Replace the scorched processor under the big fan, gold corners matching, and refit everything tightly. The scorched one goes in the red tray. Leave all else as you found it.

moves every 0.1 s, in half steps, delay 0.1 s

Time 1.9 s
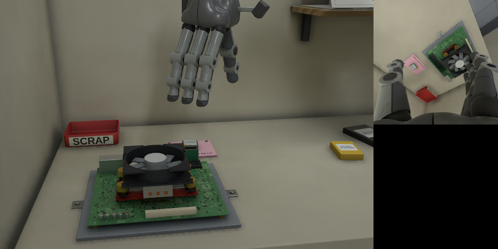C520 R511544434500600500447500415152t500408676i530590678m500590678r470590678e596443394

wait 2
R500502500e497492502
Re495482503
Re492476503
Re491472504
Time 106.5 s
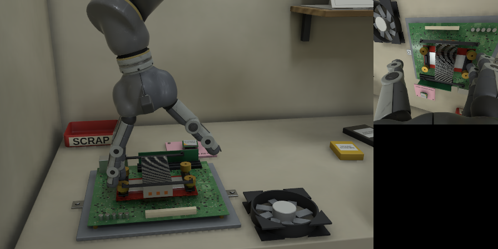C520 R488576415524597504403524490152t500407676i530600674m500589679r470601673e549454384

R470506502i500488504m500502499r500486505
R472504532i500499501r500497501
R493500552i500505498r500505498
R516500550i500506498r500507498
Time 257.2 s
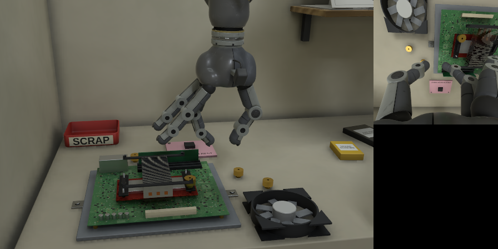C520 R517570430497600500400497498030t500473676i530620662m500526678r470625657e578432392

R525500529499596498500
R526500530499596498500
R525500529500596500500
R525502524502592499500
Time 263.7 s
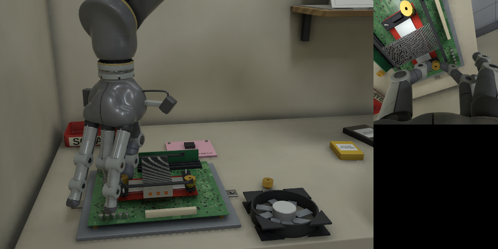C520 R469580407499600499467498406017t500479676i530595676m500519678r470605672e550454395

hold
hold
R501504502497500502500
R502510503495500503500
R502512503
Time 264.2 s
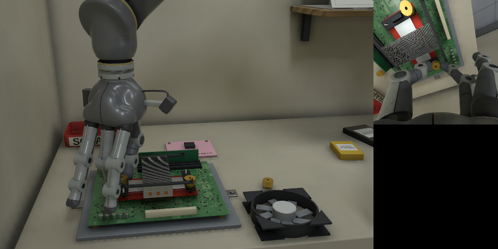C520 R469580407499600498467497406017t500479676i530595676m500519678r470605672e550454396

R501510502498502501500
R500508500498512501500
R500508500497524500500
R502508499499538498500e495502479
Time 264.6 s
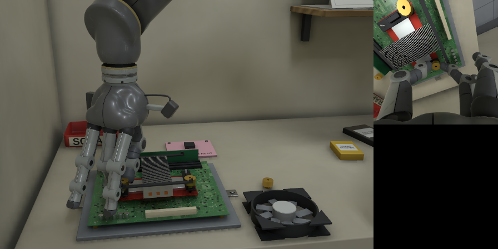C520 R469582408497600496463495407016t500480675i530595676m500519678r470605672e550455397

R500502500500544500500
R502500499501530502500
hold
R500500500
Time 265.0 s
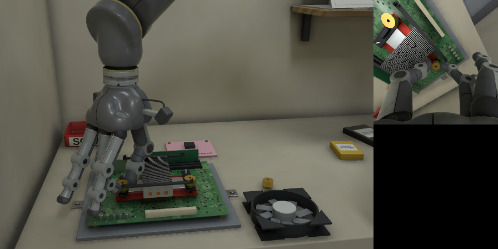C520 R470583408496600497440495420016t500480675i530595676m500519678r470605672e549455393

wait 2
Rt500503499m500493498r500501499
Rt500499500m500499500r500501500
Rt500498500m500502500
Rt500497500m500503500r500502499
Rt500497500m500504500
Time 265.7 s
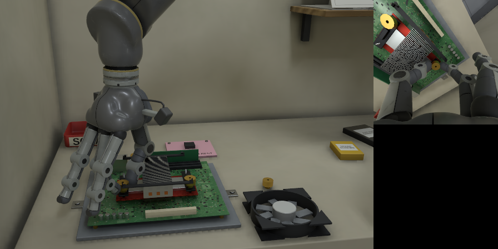C520 R470583408496600497440495420019t500478676i530595676m500520678r470604672e550455393

Rt500496500m500504500r500499501
Rr500499500
Rt500496500
hold
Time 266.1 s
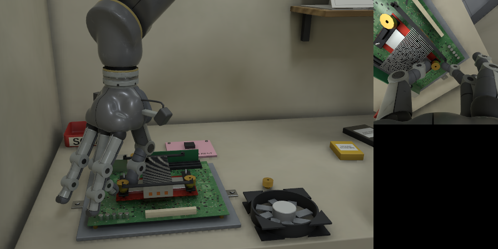C520 R469583408496600497440495420026t500475675i530595676m500524678r470605672e549455393

hold
hold
hold
R501486502t500496501i500514492m500501500r500516490
R501468502t500495501i500520489r500514491
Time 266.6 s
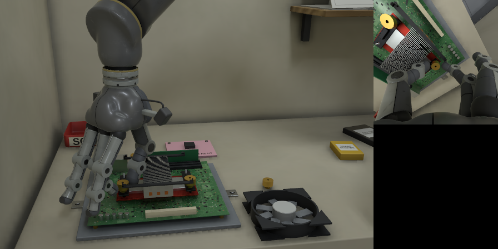C520 R469583408496600497440495420028t500474675i530595676m500525678r470599676e549455393

R500454500t500498501i500520488r500520486
R500450503500502500500i500517488r500511492
R499458530499516498500t500501500i500512491
R497468561500532497500r500505496
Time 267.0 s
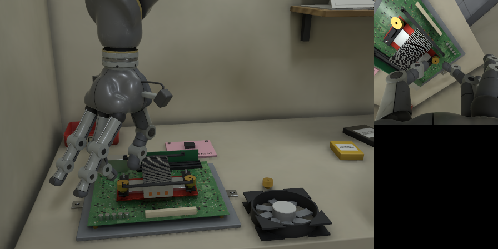C520 R470574408496600497439495421032t500471676i530616664m500526678r470616665e553451393

R496484591500544497500t500501500i500504497r500505495
R495496607502552499500i500501499r500505495
R495500614502558499500r500505496
R498500614499558498500
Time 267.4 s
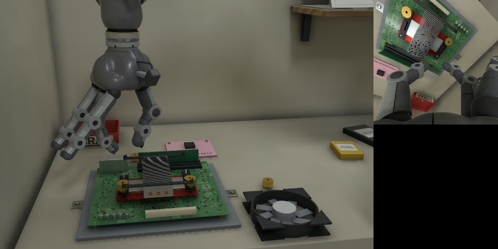C520 R469570426497600499417496444031t500472676i530624657m500526678r470619662e552453397

R497500613499558498500i500502498r500505496
R495502611502556499500r500505496
R496514588502544499500r500503497
R498526563502530499500
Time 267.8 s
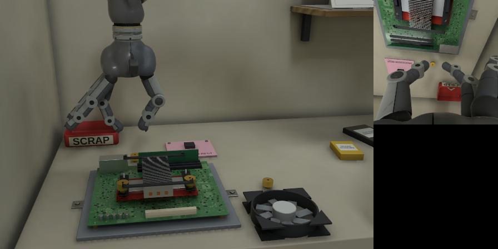C520 R468570452498600499401498486031t500472676i530622659m500526678r470623659e547462406

R498542536501518502500r500502498
R499554516501508502500
R501554504r500504496
R500542500e486520498
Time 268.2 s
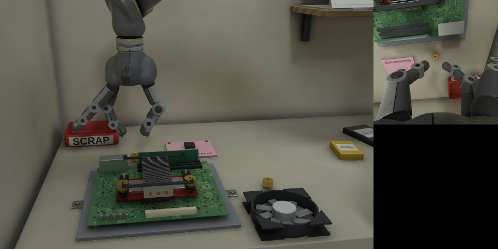C520 R468579461498600500400498503031t500472676i530623659m500526678r470622659e544470411

R500522500
R499506498
hold
hold
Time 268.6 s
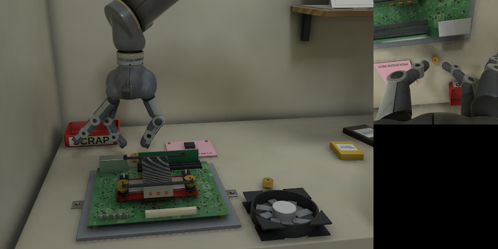C520 R467585461498600500400498502031t500472676i530623659m500526678r470622659e542473411

hold
R500518500
R500536500
R500540500
R500532500
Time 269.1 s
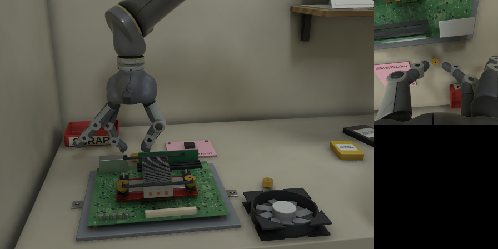C520 R468589461498600500400498502031t500472676i530623659m500526678r470622659e541475412

R502518499
R500506500
hold
hold
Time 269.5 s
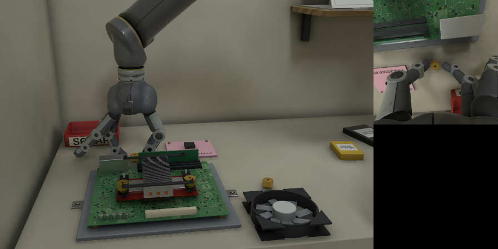C520 R467593461498600500400498502031t500472676i530623659m500526678r470622659e540477412

Rt500505500i500502498m500495500r500503497
Rm500494500
Rt500505500m500494500
Rt500505500m500494500r500503497
Rt500502499m500497499
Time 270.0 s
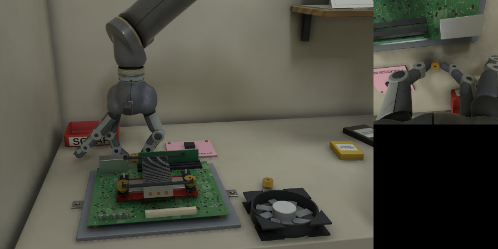C520 R467593461498600500400498502022t500476676i530622660m500521679r470621660e540477412

Rt500504498i500501499m500493497r500502498
Rt500507498i500497502m500489496r500498501
Rt500508497i500493505m500488495r500494505
Ri500492506m500489496r500493506
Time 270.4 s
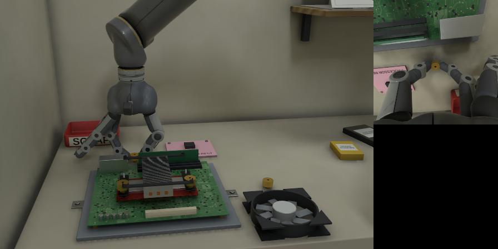C520 R467593461498600500400498502018t500478675i530620661m500518678r470619662e540477412

Ri500495504r500494504
Rt500507498i500498501r500495503
Rm500489496r500496503
Rr500493504
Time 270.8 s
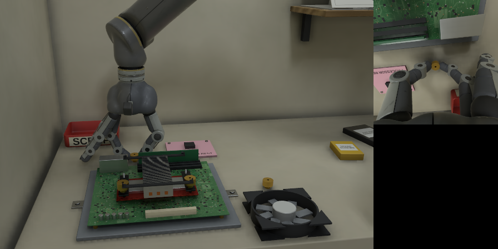C520 R467593461498600500400498502016t500478675i530608670m500518678r470610669e540477412

R500498500i500502499
R500488500r500497501
R500472500r500496502
R500448500r500495502
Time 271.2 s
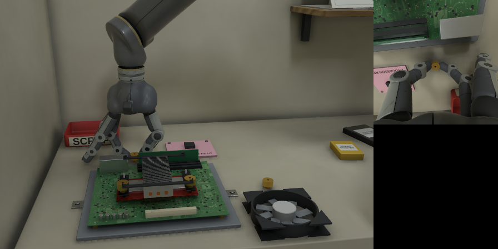C520 R467593461498600500400498502017t500478675i530604673m500518678r470603673e540476412

R500430500
R501426492500504500500r500495502
R502432482499508498500r500495502
R500446458499518498500
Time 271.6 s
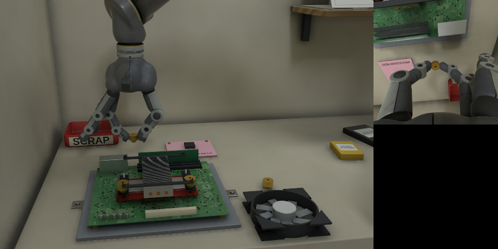C520 R468578461498600500400498503017t500478675i530607671m500518678r470598675e544469410

R499462432500532500500
R498480408500542500500
R500494392500550500500
R501502387499552498500
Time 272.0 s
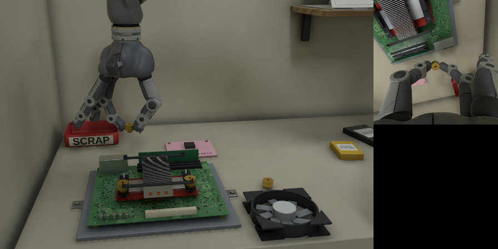C520 R467570446498600500403498526017t500478675i530607671m500518678r470595676e546460399

R499504395499548498500e501486421
R500520427500534500500e496500442
R500536458500520500500e490510473
R501544484
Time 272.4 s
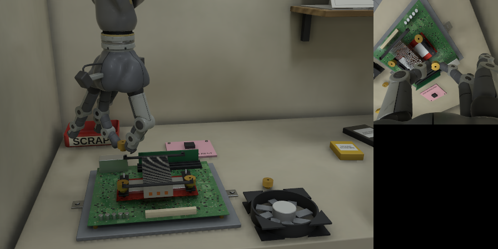C520 R467572424498600501418498557017t500478675i530607671m500518678r470594676e546457384

R500540497
R500524500500500500500
R500506500
hold
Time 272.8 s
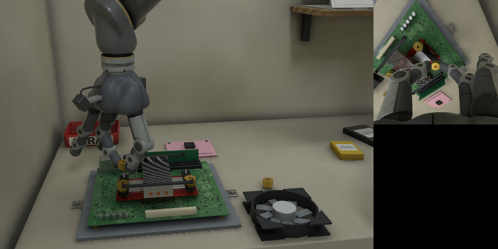C520 R467580423498600501420498561017t500478675i530607671m500518678r470594676e544460383

hold
hold
R500504500
R500510500500500503500
R500512500
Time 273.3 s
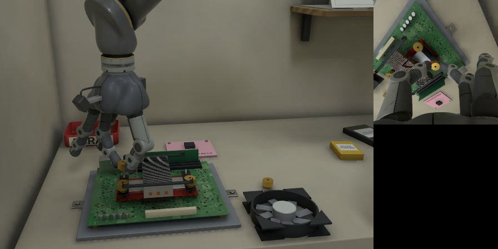C520 R467580422498600501420498560017t500478675i530607671m500518678r470594676e544460383

R502510499500502500500
R502508499500512500500
R500506500500524500500
R501504502500538500500
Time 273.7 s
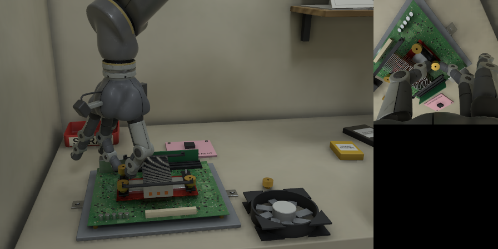C520 R467582422497600501423497564017t500478675i530607671m500518678r470594676e543461383

R500502500500544500500
R500498500500528500500
R500498500500510500500
hold
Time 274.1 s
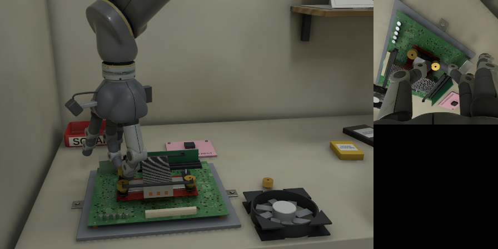C520 R467583423498600502442497582017t500478675i530607671m500518678r470594676e542463380

hold
R500500500t500504499m500494498
Rt500499500m500499500
Rt500498500m500502500
Rt500497500m500503500
Rt500496500m500504500
hold
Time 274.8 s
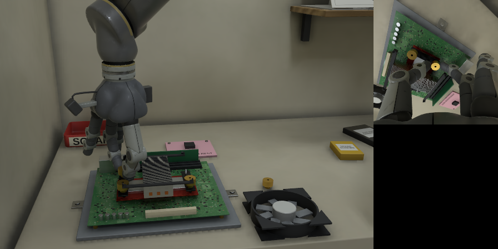C520 R467583423498600502443497582021t500476676i530607671m500521678r470594676e542463380

Rt500497500m500502500
hold
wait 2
R500484500t500499500i500504497m500502500r500507497
R500468500i500511492r500516491
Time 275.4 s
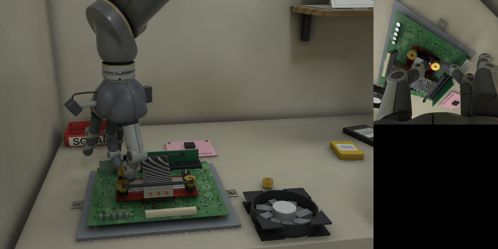C520 R467583422498600502443497582027t500473676i530607671m500523678r470594676e542463380

R502458499m500502500r500517491
R506454501500502500500i500508494r500516490
R524458503500516500500i500505496m500501500r500514490
R550464504500532500500i500506495r500512490
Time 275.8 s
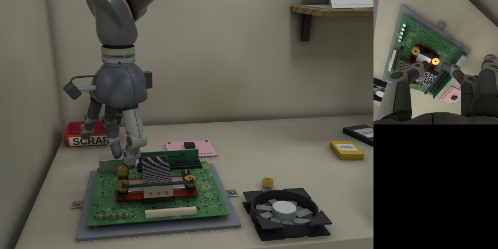C520 R468575422497600502444497583030t500472676i530616664m500525678r470611667e545458379

R581478507499550498500i500508493r500509493
R602492509499562498500
R607500510499568498500r500503498e542462466
R609500509500570497500i500503497e540466467
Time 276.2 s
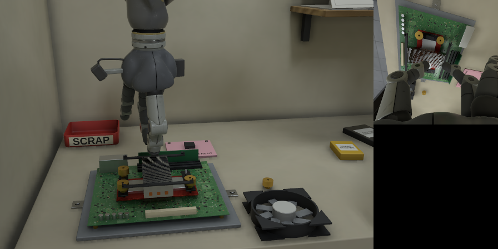C520 R484570424498600502477498597030t500472676i530622659m500525678r470624657e554448374

R609500509500570497500e540468474
R610500510499568498500e541470478
R610500510499568498500
R610500510500570497500
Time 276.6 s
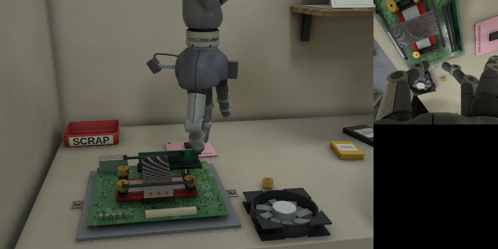C520 R509570426499600502530498595030t500472676i530622659m500526678r470625657e564440369

R607500510500568497500i500504496
R603504510499566498500
R582514508499552498500
R555528505500534497500
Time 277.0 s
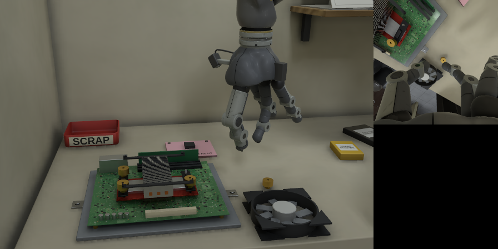C520 R533570428500600501575499567030t500472676i530622659m500526678r470625657e573435366

R528544502500518497500
R511556502
R504552502502502499500
R501540502
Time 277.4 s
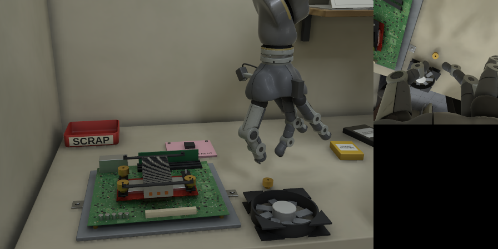C520 R541579429501600501585499553030t500472676i530622659m500526678r470625657e568438367

R500520500
hold
hold
hold
